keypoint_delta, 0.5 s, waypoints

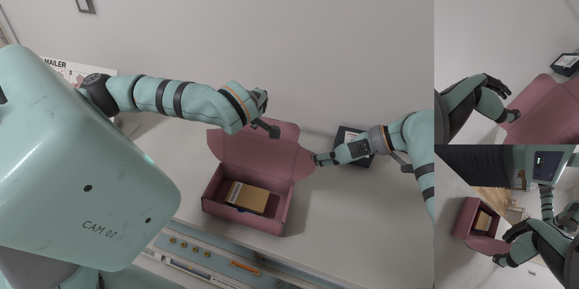R 253 478 483, -27 71 65, -92 0 -39, 34, tips 13 16 105, 17 63 106, 3 63 105. L 88 390 533, 14 92 36, -34 39 -85, 33, tips 13 -17 104, 18 -62 105, 4 -63 105. Base. Camera 691, -2 67 75, 100 3 0

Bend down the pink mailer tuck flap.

R501500500t500500500m500500500 L509503523505496511501497502t500499500i499501500m500502500 B500500500
